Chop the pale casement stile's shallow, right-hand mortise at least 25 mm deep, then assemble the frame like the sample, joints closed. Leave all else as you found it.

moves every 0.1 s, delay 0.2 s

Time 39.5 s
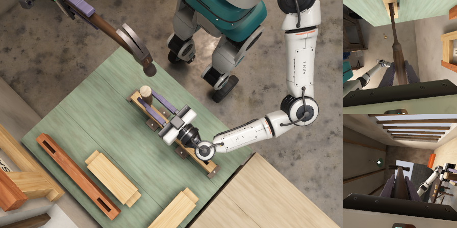C577 R455665340571477433517597484034e424693458 L478727313428506569431500428034e594706295

R488578504514500514500
R501500501499500497500
R507466497497501495500 L500505500
R510446497493500492500e496488501
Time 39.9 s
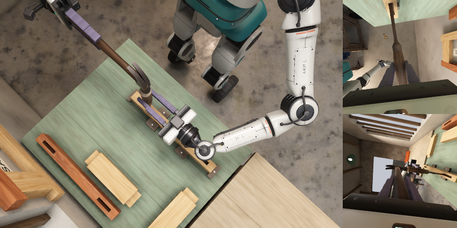C577 R450693342572499431500600499034e424694460 L478727313428506569431500428034e594706295

R511414497485500485500e497494495
R511406498481500481500e501508490
R505449500489500489500e501507493
R497518501503499502500e501501502
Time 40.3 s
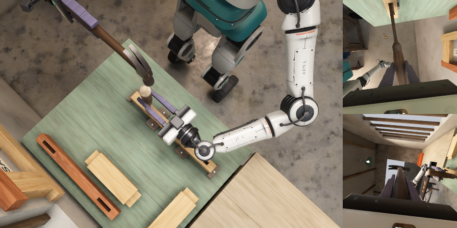C577 R454667340570479432515598486034e423691459 L478727313428506569431500428034e594706295

R486597501519500520500
R480636504527501528500
R488579504515500514500
R500500501500500499500 L501506500
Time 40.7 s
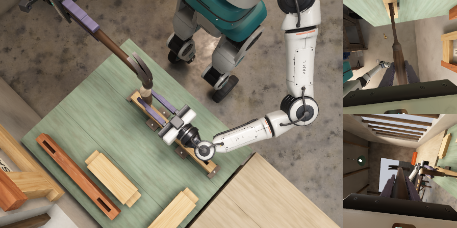C577 R451688341572503431497600502034e423690459 L478727313428506569431500428034e594706295

R502454497499501498500
R500433497499500498500
R499444499497500498500
R500479501
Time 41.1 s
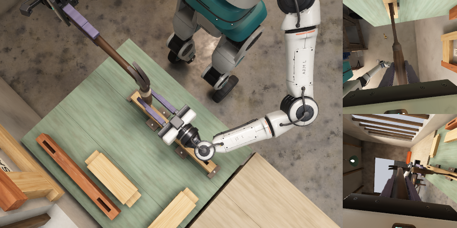C577 R450679341572501431500600500034e423688459 L478727313428506569431500428034e594706295

L500505500
hold
R501497499496500496500
hold
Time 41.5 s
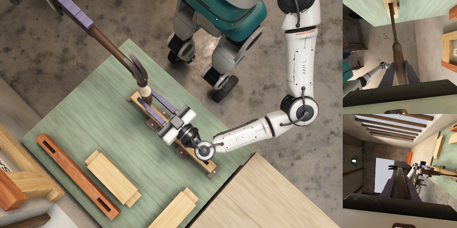C577 R450674341572502431498600501034e422685459 L478727313428506569431500428034e594706295

R507478497490499490500
R517444495478499478500
R516449496479500478500
R505493499494500492500
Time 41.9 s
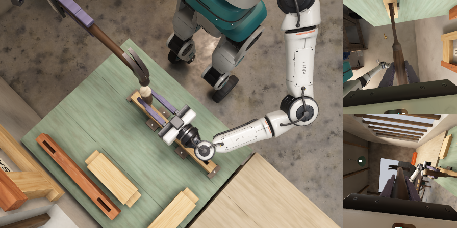C577 R454663340571480432514598486034e423691457 L478727313428506569431500428034e594706295

R493560501512500512500e497487509 L500506500
R482627504526500528500e496482512
R482615506523500523500e499494506 L500505500
R495528503504500503500e501503501
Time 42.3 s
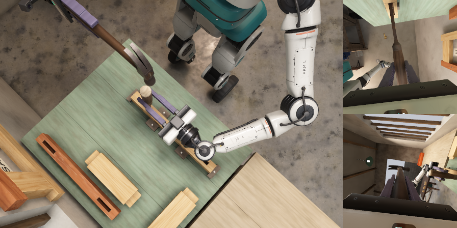C577 R453678340572493431505600495034e423691458 L478727313428506569431500428034e594706296

R505483499500500497500e499496501
R509457496496500495500e498493500
R512429496488500489500e499498497 L501506500
R512404497481500481500e500506491
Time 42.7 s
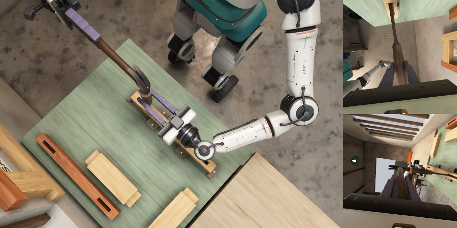C577 R451689341572498431502600499034e424691459 L478727313428506569431500428034e594706295

R509424499484500483500e501509490 L500505500
R501481501495500495500e501504497 L500505500
R491559501511500511500e500496507
R482629503526500527500e499492508
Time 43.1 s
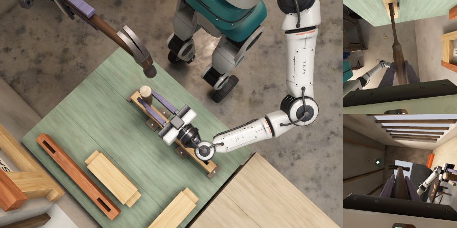C577 R455660340569473433519596481034e423692457 L478727313428506569431500428034e594706295

R482616505523500523500e500497505
R495527503503500503500e501503502
R502477500500501498500e499494504
R502439498499500498500e495481501
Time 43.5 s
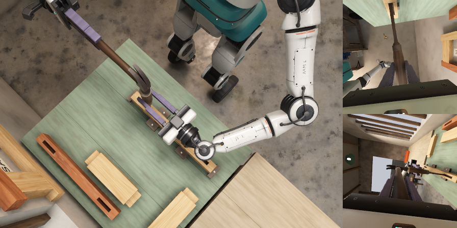C577 R450695341573503431497600501039e423690459 L478727313428506569431500428035e594706295

R500434499498500498500e494479497
R500464500e497489498
R499490500e500500500
Re500502499 L500506500
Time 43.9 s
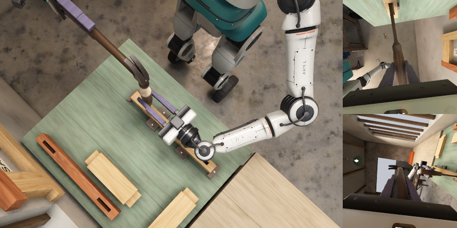C577 R451675341572500431500600500034e422686459 L478727313428506569431500428034e594706295

hold
hold
hold
R512462497484500484500
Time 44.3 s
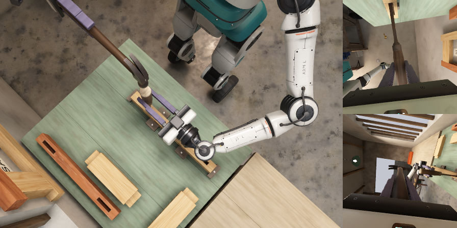C577 R450674341572501431499600501034e422684459 L478727313428506569431500428034e594706295

R520435496474500473500
R511465499484500483500
R498525501503500502500
R486596502520500521500
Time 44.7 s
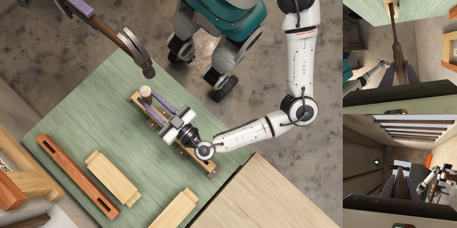C577 R456659340569470434522595479034e424693457 L478727313428506569431500428034e594706295

R480635505527500528500
R488577504515500514500
R501500501501500500500
R507466498498500497500
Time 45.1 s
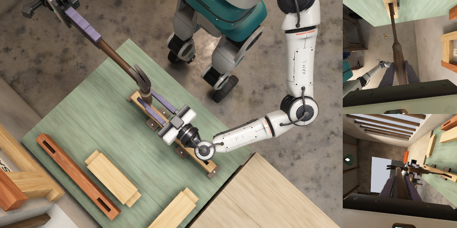C577 R450694341572504431496600502039e423690459 L478727313428506569431500428034e594706295

R509447497494500492500
R512414496485500484500 L501505500
R512406497480500480500
R506451500489500488500
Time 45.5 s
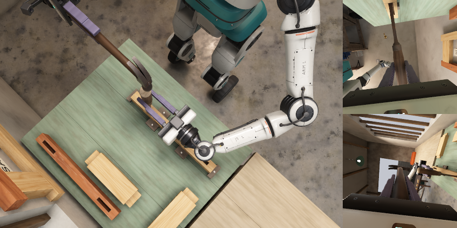C577 R453678340572491431507600494034e423691460 L478727313428506569431500428034e594706295

R496519501503500502500
R486597502519500520500
R480636505527500529500e498489506
R488578504515500514500
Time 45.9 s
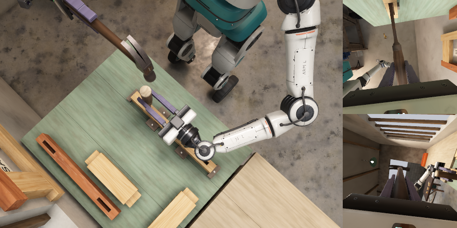C577 R454670340571485432510599490034e423692458 L478727313428506569431500428034e594706295

R499502501502501500500
R502455498500501499500
R500434498499500498500 L501506499
R500445500
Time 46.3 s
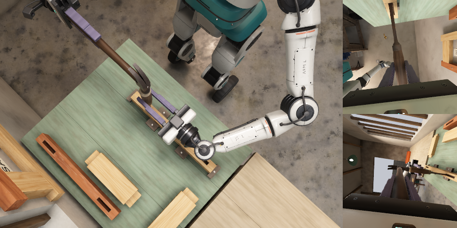C577 R450691341572502431498600502034e424691460 L478727314428507569431500428034e594706295

R500480501 L501505500
R499496499 L500505500
R500495499496500496500
R501496499495500495500
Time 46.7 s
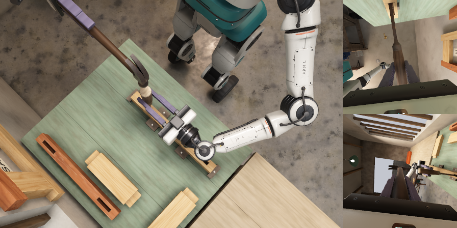C577 R450675341572504431497600503034e422685459 L478727313428506569431500428034e594706295

R500497500
hold
R500497500497500497500
hold
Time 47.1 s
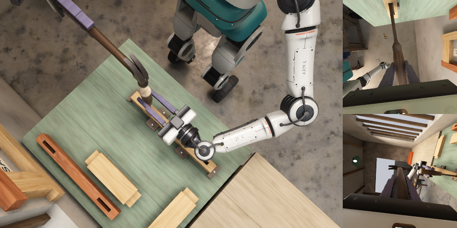C577 R450674341572501431499600501034e422685459 L478727313428506569431500428034e594706295

R507478497490500490500
R518445494478499478500
R516449496479499479500
R504493500494499493500
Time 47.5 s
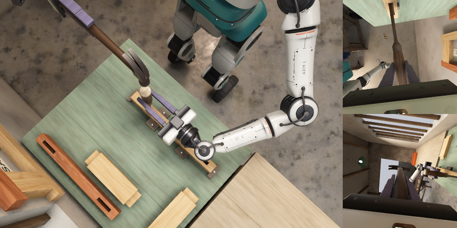C577 R452667340571488431508599491034e422687459 L478727313428506569431500428034e594706295

R492559501512500512500
R482627504526501527500
R482615506523501523500e498489507
R495528503503500503500e499496502
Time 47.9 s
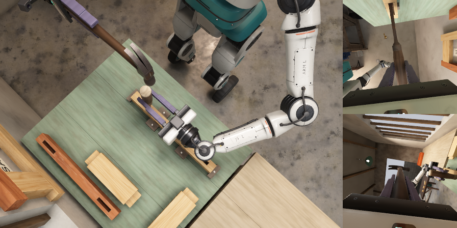C577 R453678340572494431504600495034e423692458 L478727313428506569431500428034e594706295

R505484499500500497500e499496502
R509457497497500495500e498493500
R511428496489500488500e498495497
R513404497480500480500e500506491
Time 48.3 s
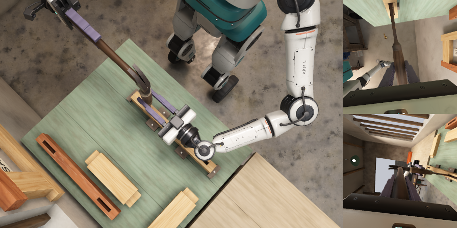C577 R451689340572498431501600499034e424692459 L478727313428506569431500428034e594706295

R509425498483500483500e501509489
R501482500496499496500e501504497
R491558501512500512500e500496507
R481629504525500527500e499491510
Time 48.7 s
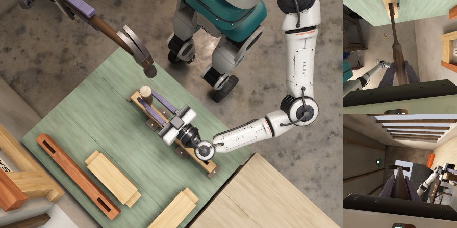C577 R456659339569471434521596480034e423692457 L478727313428506569431500428034e594706295

R481616505522501523500e500497505
R495527503503500503500e502505502
R502477499501501497500e499494503
R502440497499501498500e495482501
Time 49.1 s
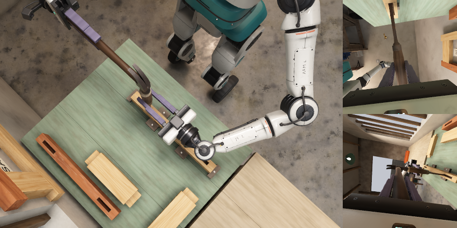C577 R450694341573501431499600500035e424691459 L478727313428507569431500428034e594706295

R500434499497500498500e495482499
R500464501e497490498
R499490500e499498498
Re501503501
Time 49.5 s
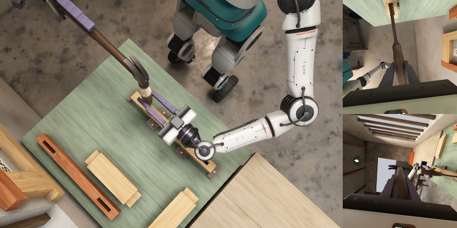C577 R450675341573500431500600500034e422685459 L478727313428506569431500428034e594706295

hold
R501496500496500496500
hold
hold
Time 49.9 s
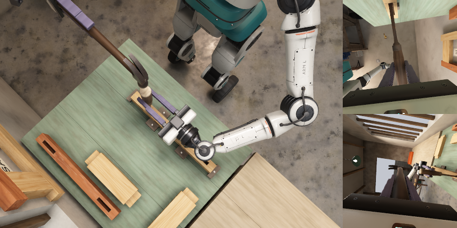C577 R450674341572501431499600501034e422685459 L478727313428506569431500428034e594706295

R512463497485500485500
R521436496475500474500
R513465499484500483500
R498525500503499502500
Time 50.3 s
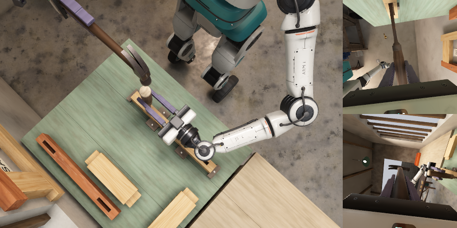C577 R455660340569473433519596481034e423692457 L478727313428506569431500428034e594706295

R485596502520500521500
R480635505527501529500
R488577505515500514500
R501500501500500498500 L501506500
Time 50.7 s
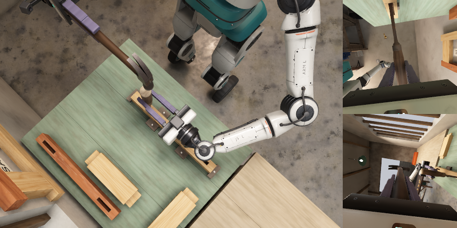C577 R452688340572502431498600501034e423690459 L478727313428506569431500428034e594706295

R507466497497500495500
R510446497493500491500
R513414497484500484500
R512407497480500480500
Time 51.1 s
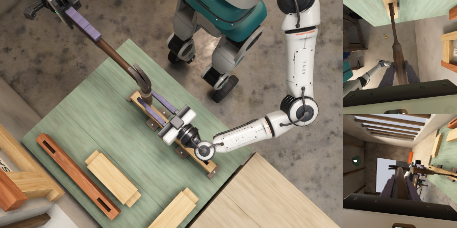C577 R452686340572496431503600497034e424693459 L478727313428506569431500428034e594706295

R505451499489500489500 L500505500
R496518501503500502500
R485597502519500520500e497484511 L500506500
R479636505527500528500e497486507
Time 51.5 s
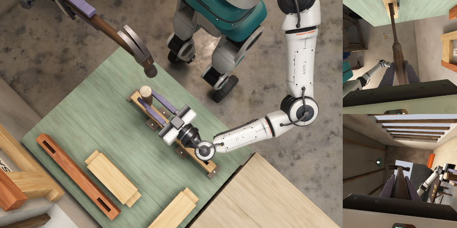C577 R456661340570473433519596482034e424694456 L478727313428506569431500428034e594706295

R488578505515500514500e499496502
R501498501500500498500e500500501
R503454498499501497500e497489501
R500433498498501498500e494480498
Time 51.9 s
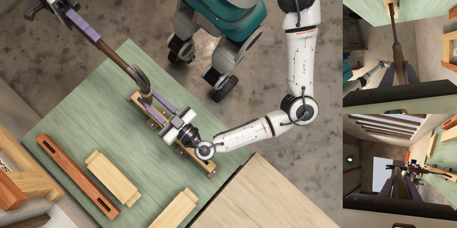C577 R450694341573501431499600501036e423691459 L478727313428506569431500428034e594706296

R499445500496500498500e495484496 L501505501
R500480500e499497498
Re500502498 L500505500
R500495499e500503497
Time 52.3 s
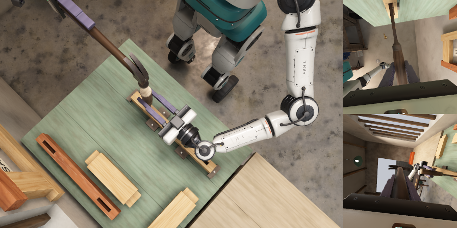C577 R451675341572500431501600500034e422685459 L478727313428506569431500428034e594706295

Re501506498
hold
hold
R512462498485500485500
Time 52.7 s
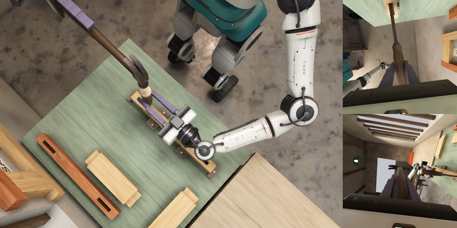C577 R450674341572500431500600500034e422685459 L478727313428506569431500428034e594706295

R520435497475500475500
R512464500484499483500
R498525501503499501500
R486596502520500521500
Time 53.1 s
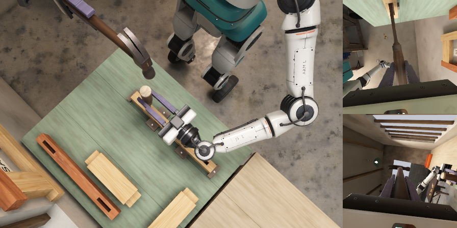C577 R456658340569470434521595479034e423691457 L479727313428506569431500428034e594706295

R480635505527501529500
R488577505515500514500
R501500501500500498500
R507465497497501495500
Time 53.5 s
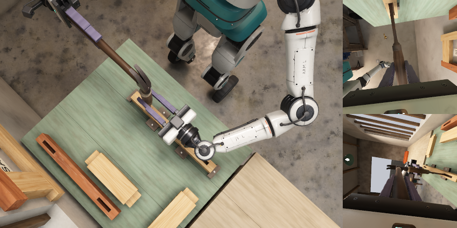C577 R450695342572503431497600502039e424692459 L478727313428506569431500428034e594706295

R510446496493500492500
R512414497483500484500
R513407498480500480500
R506451500489499489500
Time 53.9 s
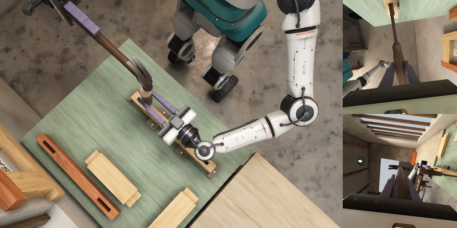C577 R453678340571489431508599493034e424692460 L478727313428506569431500428034e594706295

R496518501503499503500
R485597501519500519500
R479636505527501528500e497486508
R488578505515500514500e498491504 L500506500
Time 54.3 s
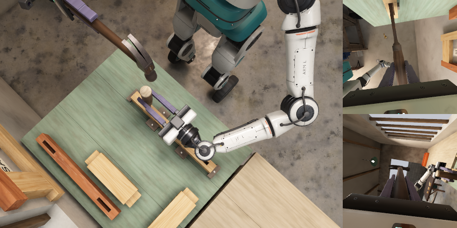C577 R453678340572493431505600495034e423691459 L478727313428506569431500428034e594706295

R500496501501501500500e500498502
R503453499501501500500
R501429499497500498500 L501502500
R499445500495500496500 L501503500
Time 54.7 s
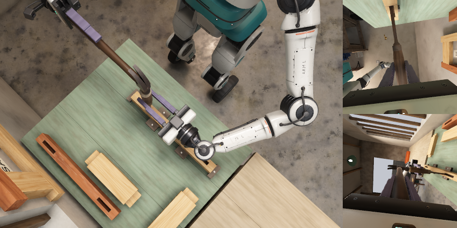C577 R451691341572504431497600503034e424691460 L478728313428508569431501428034e594706295

R500479501497500497500 L500504500
hold
hold
hold
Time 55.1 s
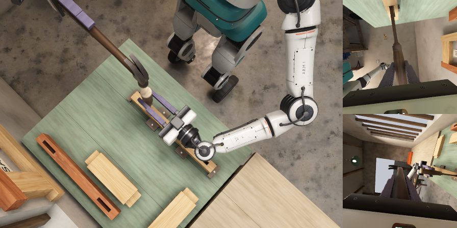C577 R450674341572503431498600502034e422685460 L478728313428507569431501428034e594706296

R500497500496500496500
R506479497490500490500
R518448494479499478500
R518452495479499479500
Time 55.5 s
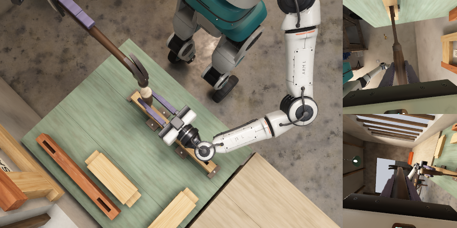C577 R451673341572499430501600499034e422685460 L479728313428507569431501428034e594706296

R506494499493499493500
R492560501512500512500
R480628504526500527500
R481615505523501523500
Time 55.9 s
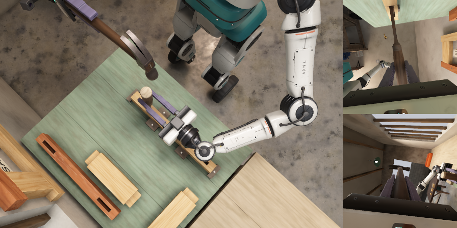C577 R456665340571478433516597484034e424694457 L479728313428507569431500428034e594706296

R495527503503500503500
R505483499500501497500e498491505
R509458497497500495500e496487503 L500505500
R512429496489500488500e498495498
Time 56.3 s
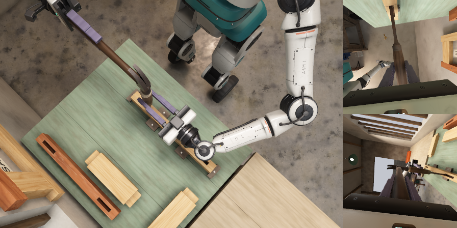C577 R451693341572500431500600500034e424692459 L478728313428507569431500428034e594706296

R513405497481500481500e500505491
R509424498483500483500e501508491 L500504501
R501482500495500495500e501504497
R490558501511500512500e500496507 L500505500
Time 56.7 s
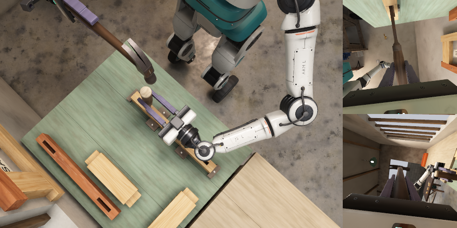C577 R456660340569472434520596480034e423692457 L479728313428507569431500428034e594707296

R480628504526500527500e499492508
R482616505523501523500e500498504
R495528503503500503500e501503502
R502478500500501497500e498492503
